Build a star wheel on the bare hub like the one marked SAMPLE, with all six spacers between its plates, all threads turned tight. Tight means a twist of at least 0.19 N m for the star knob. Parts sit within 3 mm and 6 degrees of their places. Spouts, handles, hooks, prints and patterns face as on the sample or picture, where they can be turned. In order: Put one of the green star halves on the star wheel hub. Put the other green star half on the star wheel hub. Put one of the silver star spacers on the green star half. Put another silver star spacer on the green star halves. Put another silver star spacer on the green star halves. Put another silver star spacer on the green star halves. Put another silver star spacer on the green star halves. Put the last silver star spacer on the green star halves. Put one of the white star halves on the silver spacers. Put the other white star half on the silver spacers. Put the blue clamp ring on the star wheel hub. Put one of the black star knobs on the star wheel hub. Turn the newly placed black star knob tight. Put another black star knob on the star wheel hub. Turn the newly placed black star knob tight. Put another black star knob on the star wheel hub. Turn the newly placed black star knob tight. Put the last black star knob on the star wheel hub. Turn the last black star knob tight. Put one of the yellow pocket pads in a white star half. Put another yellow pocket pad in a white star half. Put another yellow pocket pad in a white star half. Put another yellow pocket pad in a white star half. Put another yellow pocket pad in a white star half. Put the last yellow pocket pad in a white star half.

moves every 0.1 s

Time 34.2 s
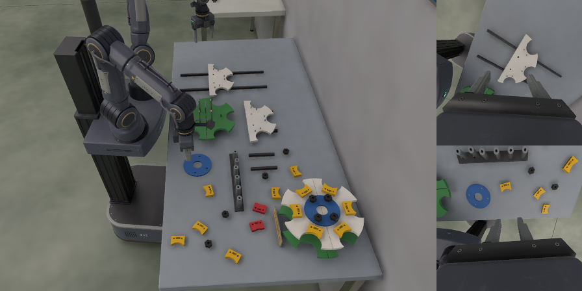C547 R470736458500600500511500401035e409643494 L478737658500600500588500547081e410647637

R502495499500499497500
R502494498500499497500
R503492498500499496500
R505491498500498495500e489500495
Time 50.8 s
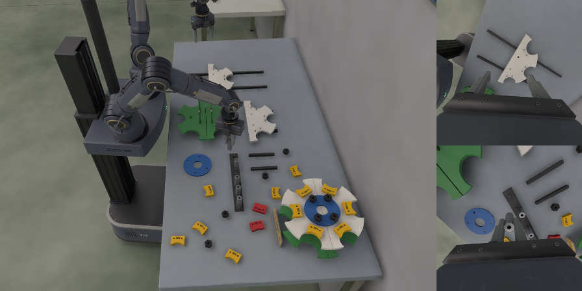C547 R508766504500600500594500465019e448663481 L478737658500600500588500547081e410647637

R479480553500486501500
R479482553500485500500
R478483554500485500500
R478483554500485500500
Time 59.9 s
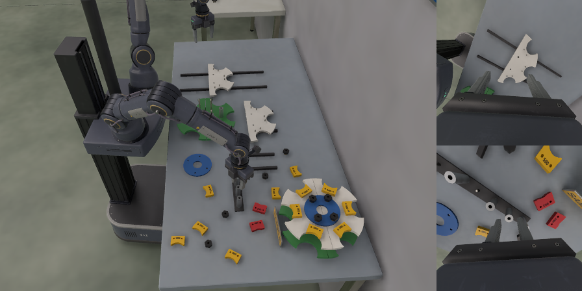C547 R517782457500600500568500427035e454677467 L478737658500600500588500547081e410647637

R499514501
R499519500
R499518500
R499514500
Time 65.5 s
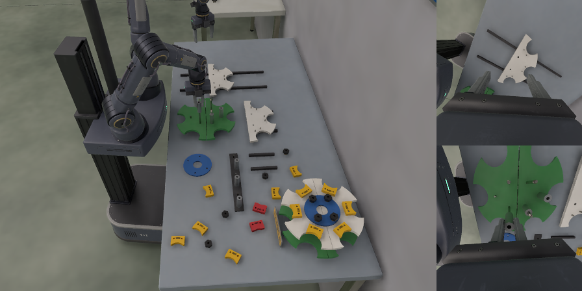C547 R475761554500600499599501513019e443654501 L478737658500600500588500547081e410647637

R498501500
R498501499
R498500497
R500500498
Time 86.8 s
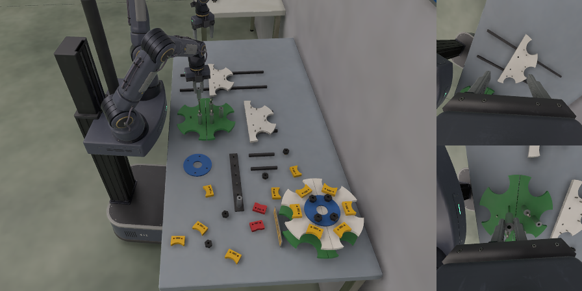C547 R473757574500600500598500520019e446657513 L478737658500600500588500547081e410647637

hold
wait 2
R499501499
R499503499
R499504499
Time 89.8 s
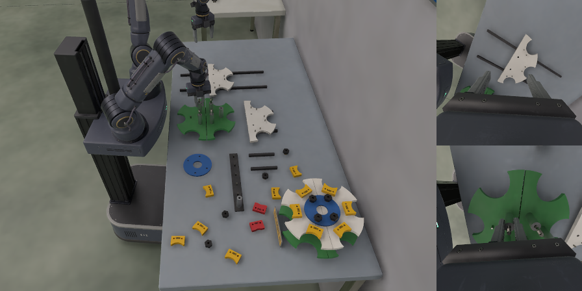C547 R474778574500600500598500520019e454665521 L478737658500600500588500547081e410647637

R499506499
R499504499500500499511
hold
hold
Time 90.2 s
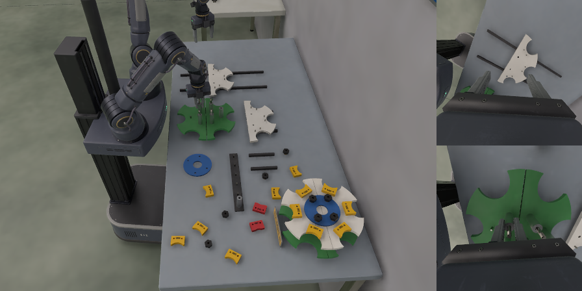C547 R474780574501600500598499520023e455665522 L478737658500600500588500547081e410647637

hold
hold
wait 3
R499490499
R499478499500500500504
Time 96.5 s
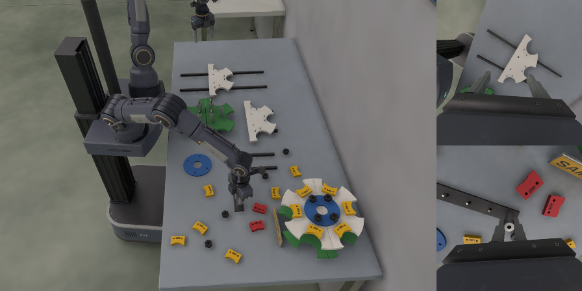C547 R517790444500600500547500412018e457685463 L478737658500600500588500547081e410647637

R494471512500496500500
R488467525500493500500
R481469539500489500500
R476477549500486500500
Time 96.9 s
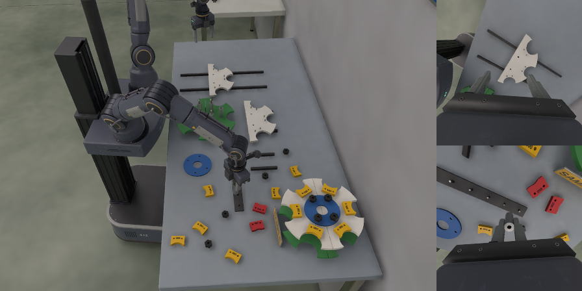C547 R513777455500600500555500417018e450673468 L478737658500600500588500547081e410647637

R474483553500484500500
R474486554500484500500
R474486554500484501500
R474486554501484501500
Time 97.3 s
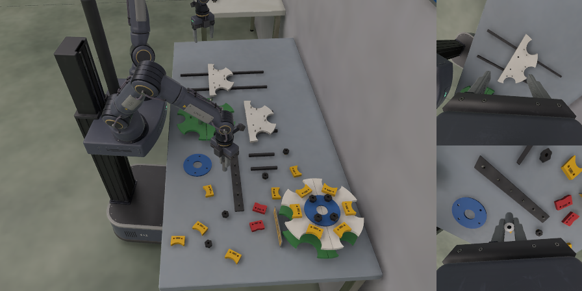C547 R502770479500600499574499433018e441661475 L478737658500600500588500547081e410647637

R474487554501485500500
R473486555500484500500
R473486554500484501500
R474486554501484501500
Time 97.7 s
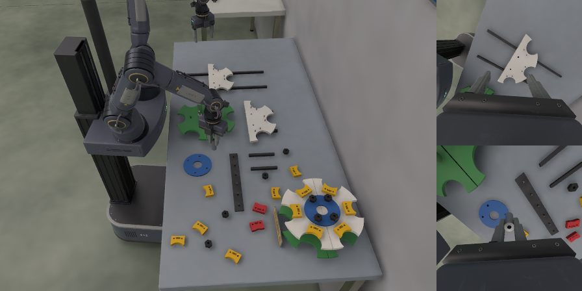C547 R490765503500600499588500453018e435655482 L478737658500600500588500547081e410647637

R474486554501484500500
R474486554500485500500
R473487554500485500500
R473488555501484501500
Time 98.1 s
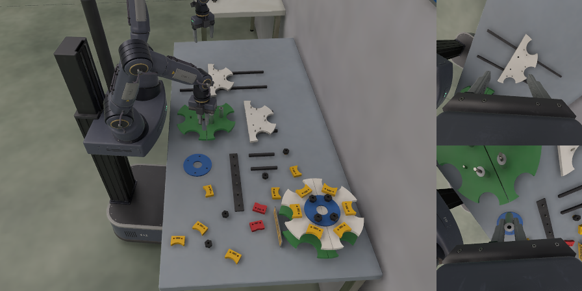C547 R479759527500600499597499475018e432651488 L478737658500600500588500547081e410647637

R473492555501484501500
R474499554500484500500
R475512552500484500500
R477524547501486500500
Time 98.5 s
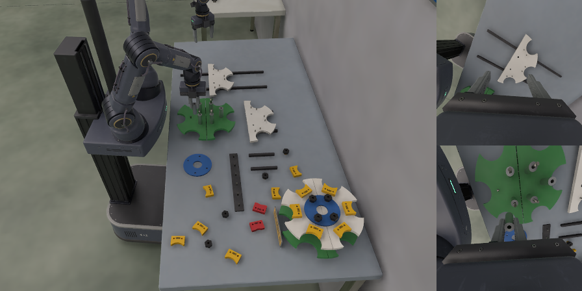C547 R468759551500600499600500499018e437651499 L478737658500600500588500547081e410647637

R481532537501490500500
R486533526501493500500
R492527514501495500500
R496518505
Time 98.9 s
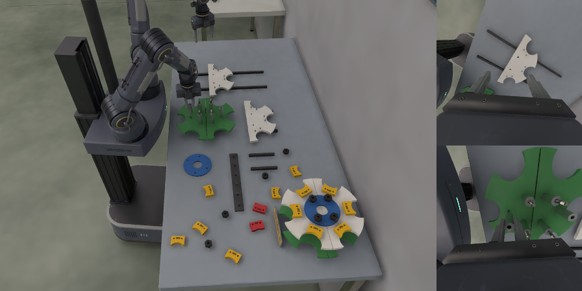C547 R463773563500600500599500512018e446657513 L478737658500600500588500547081e410647637

R498508500
hold
hold
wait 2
R500500499
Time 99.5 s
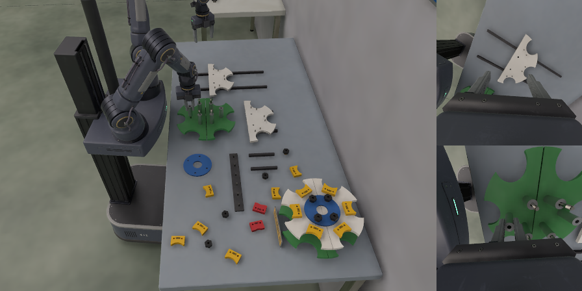C547 R462775564500600500599500512018e447657514 L478737658500600500588500547081e410647637

hold
hold
R499499498
hold
hold
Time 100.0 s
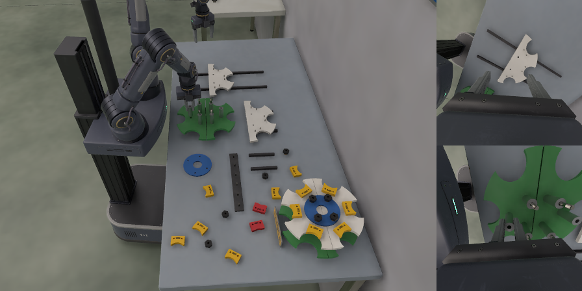C547 R463775563500600500599500512018e447657514 L478737658500600500588500547081e410647637

R499500499
R498502499
R498504499
R499505499
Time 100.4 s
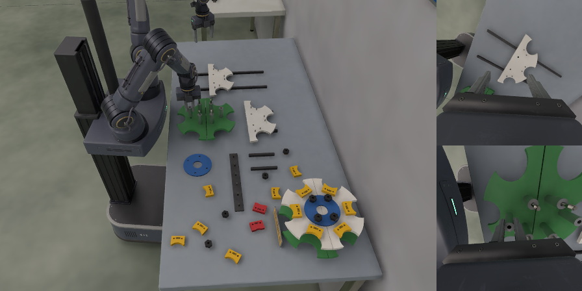C547 R462776563500600500599500512018e447658515 L478737658500600500588500547081e410647637

R499505499
R499505499
R500505499
R500505499
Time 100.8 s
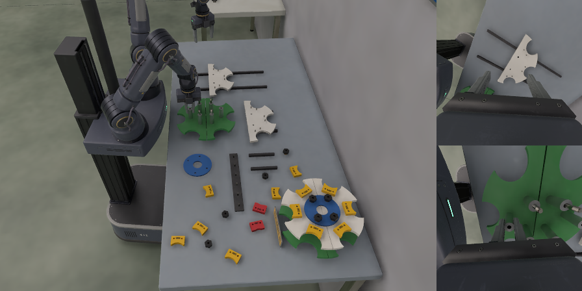C547 R463779563500600500599500512018e449659516 L478737658500600500588500547081e410647637

R499503500
R498501500
R498500499
R498500497
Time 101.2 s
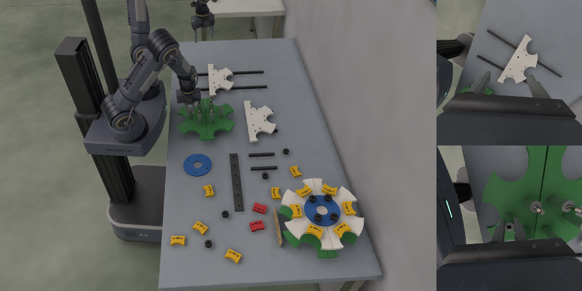C547 R462780563500600500599500512018e449659517 L478737658500600500588500547081e410647637

R500500498
R501500499
hold
R499500499
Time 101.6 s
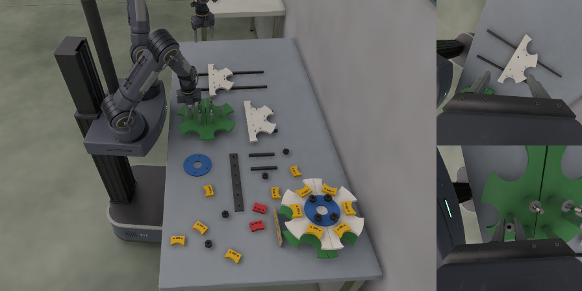C547 R463780563500600500599500512018e449659517 L478737658500600500588500547081e410647637

hold
hold
R498500499500500500512
hold
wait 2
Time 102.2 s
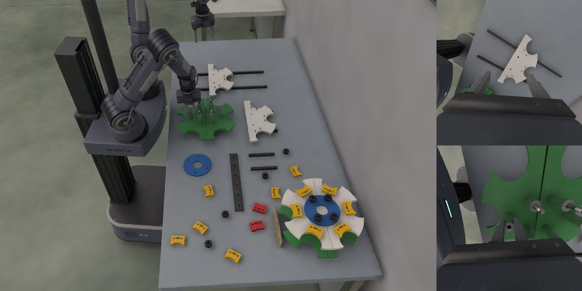C547 R462780563500600500599500512025e449659517 L478737658500600500588500547081e410647637

hold
hold
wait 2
R499490500 L500491498500499500505
R500480498 L504484494500497500500
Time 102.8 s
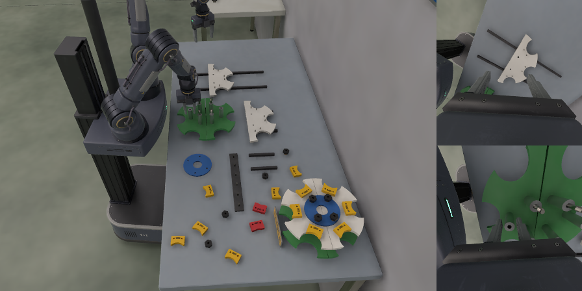C547 R462778563500600500599500512030e448659516 L478736658499600500588501548081e409647637

R500468490500503500500 L518489481500488499500
R501459479500507500500 L533501467500480500500
R502461465500512500500 L541511460500476500500
R503466452500517500500 L542517459500474500500
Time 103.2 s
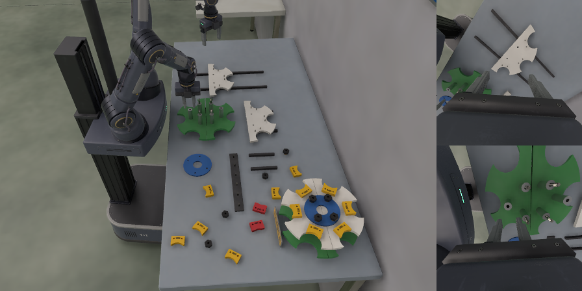C547 R463763554500600500600500501030e438652502 L491736646499600500572500569086e419648639

R503470446500519500500 L542520459500474499500
R503473444500520500500 L541521459500474499500
R504475442499521500500 L542524459500474499500
R504477442499520500500 L541525461500475499500
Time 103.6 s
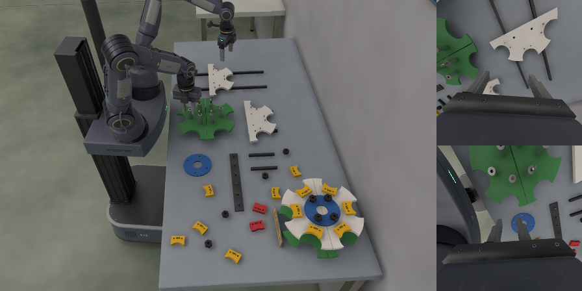C547 R465751530500600500596500471030e418647486 L510746628500600500540500591086e440653636

R503478441500521501500 L540526461500475500500
R503480441500521500500 L540527461500475500500
R504481440499522500500 L540530462500475499500
R505482440499522500500 L539530463500475499500
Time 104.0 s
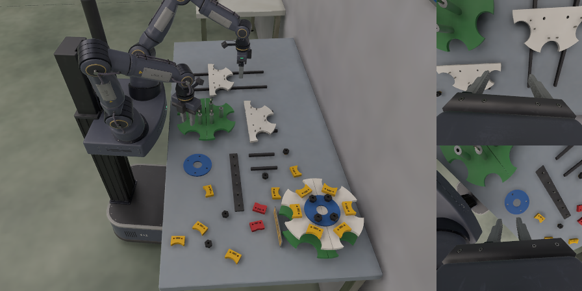C547 R467741504500600501582500442030e401646479 L528758611499600500504500600086e460663625

R504484440499521500500 L539531464500476499500
R504487440499521500500 L538532464500477499500
R504489440499522500500 L537533466500477499500
R504491440499522500500 L537535466500477499500
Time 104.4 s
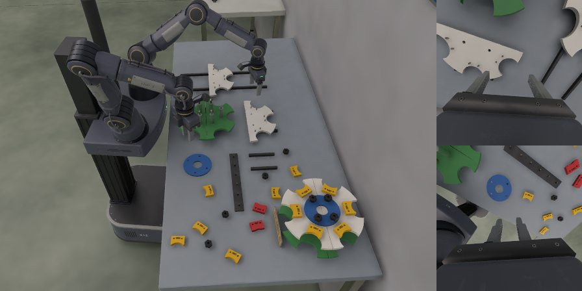C547 R468735478500600501558501419030e396647479 L545773594499600501468499595086e477679611

R504495447499519500500 L532533472500480499500
R503499454499516500500 L526530476500484499500
R502505472499510500500 L515522487500490499500
R500508488499504500500 L506516496499496499500
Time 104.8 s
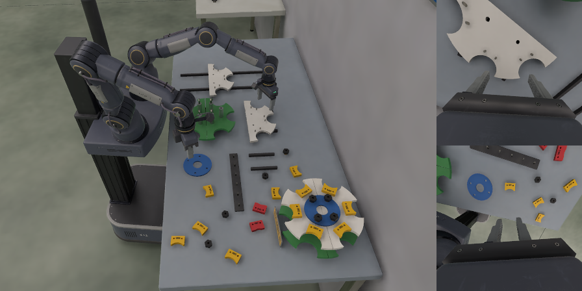C547 R470735458500600500537500407030e400647478 L556786583499600501446499584086e486698600

R499506498500501500500 L501508500499499499500
L499502501
hold
hold
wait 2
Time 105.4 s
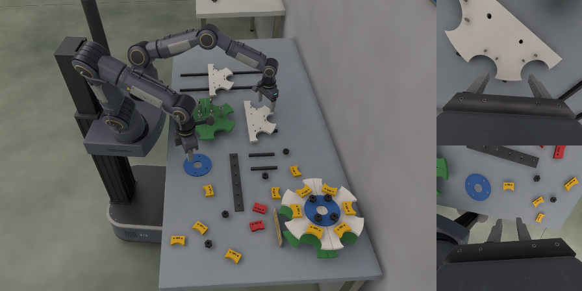C547 R470737457500600500536500407030e401647478 L557788583500600500446500584086e486699600

L499499502
R499499502
hold
L499499501
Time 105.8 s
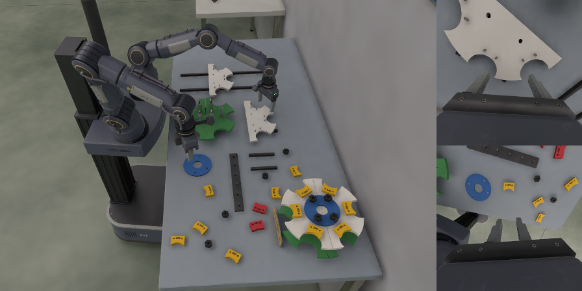C547 R470737458500600500537500407030e401647478 L557788584500600500446500584086e486699601

hold
hold
L500506500
L500513500
L499519500
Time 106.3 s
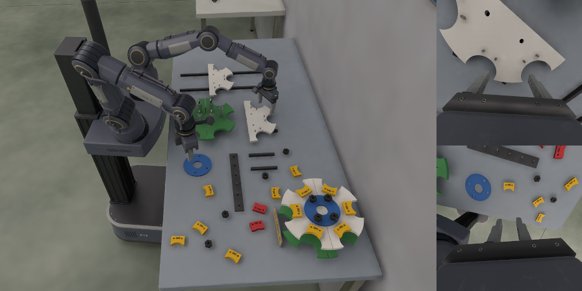C547 R470737458500600500537500407030e401647478 L557792583500600500446500584086e487701600

L500521500
L499519501
L499513501
L499506501
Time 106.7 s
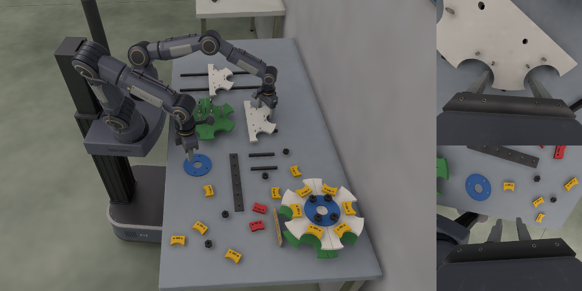C547 R470737458500600500537500407030e401647478 L557799583500600500446500584086e488706600

hold
hold
L499499500500500499468
hold
hold
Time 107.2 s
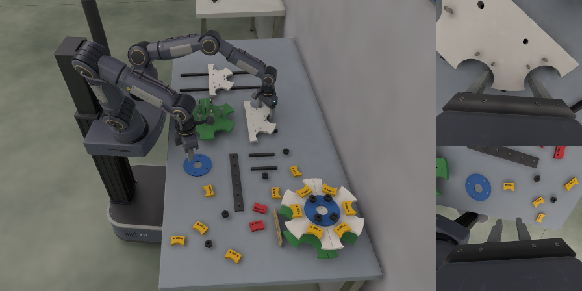C547 R470737458500600500537500407030e401647478 L557800583500600500446500584086e488706600

hold
hold
hold
hold
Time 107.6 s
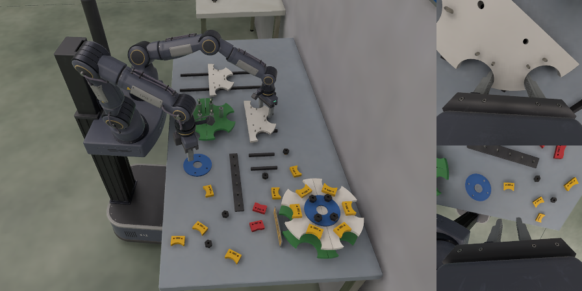C547 R470737458500600500537500407030e401647478 L557800583500600500446500584066e488706600

hold
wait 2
L499489501
L496477501
L486465499
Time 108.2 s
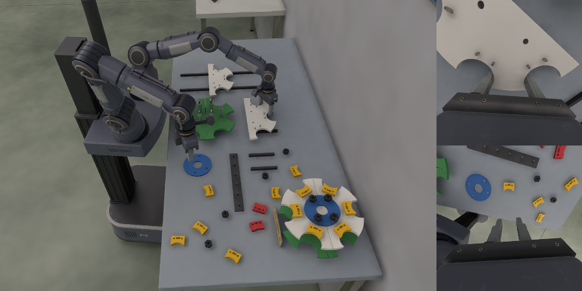C547 R470737458500600500537500407030e401647478 L556794584501600501446500584066e487702600

R498499501 L473459498
L463459498
L457463498
L453467498
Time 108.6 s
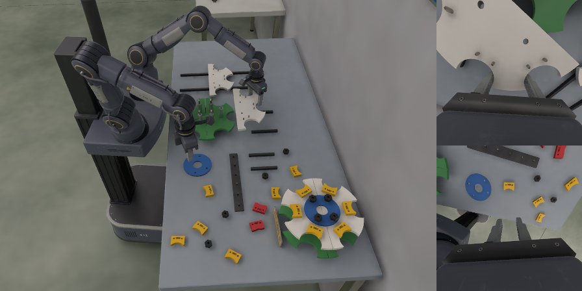C547 R470737458500600500537501407030e401647478 L540777583501600501446500584066e477679603

L451469498
L449471497e467462512
L448474497
L450480498
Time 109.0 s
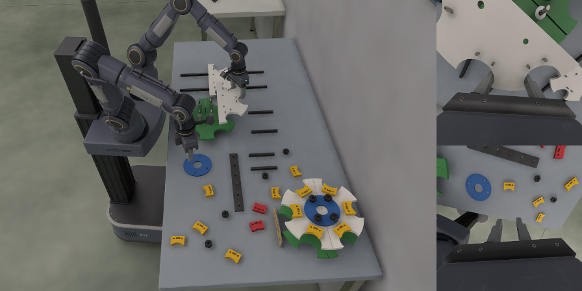C547 R470737458500600500537501407030e401647478 L518765581501600501446500584066e462662607

L454486498
L469496498
L484505499
L494506500
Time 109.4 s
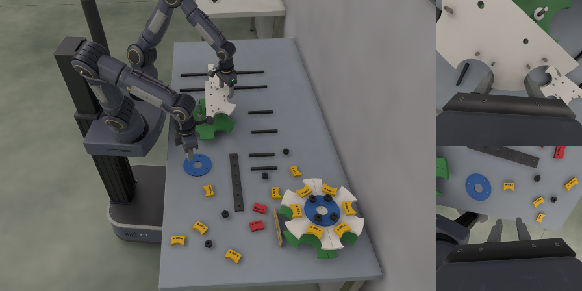C547 R470737458500600500537500407030e401647478 L506765581501600501446500584066e453655609

hold
L499499501
hold
hold
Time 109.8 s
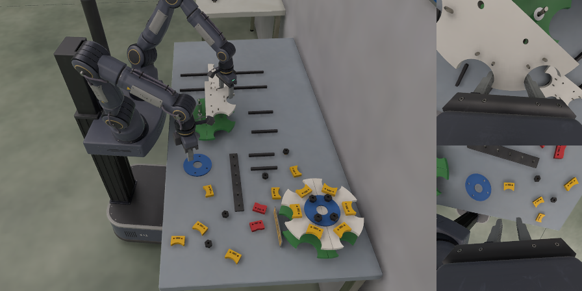C547 R470737458500600500537500407030e401647478 L506765581501600501446500584066e453656609

L499501500
L499503500
L498505501499500501500
L498505501
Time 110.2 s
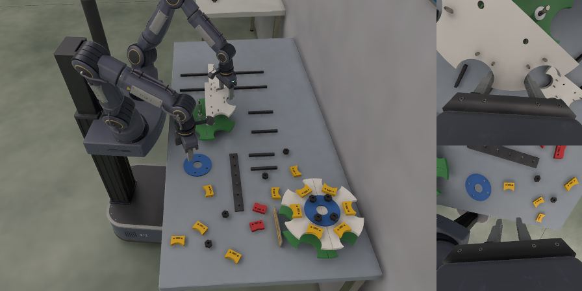C547 R470737458500600500537500407030e401647478 L506767581500600500446500584066e454656609

L499504500
L499504500
L500504500
L500504501
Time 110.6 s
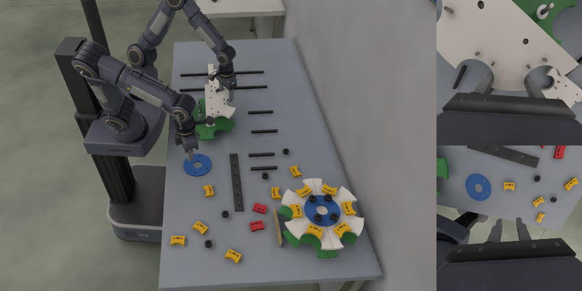C547 R470737458500600500537500407030e401647478 L506770581500600500446500584066e456657608

L499503501499500500500
L498502502
hold
L498499499
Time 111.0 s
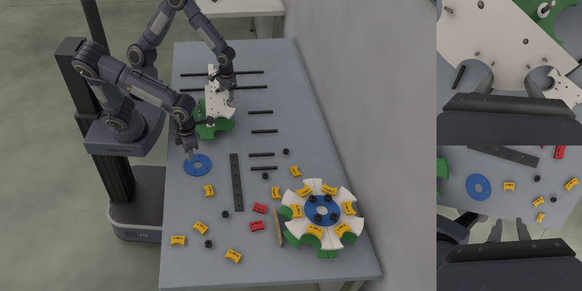C547 R470737458500600500537500407030e401647478 L506771581500600500445500584066e456658608

L498500498
L500500500
L501500501
L500501501
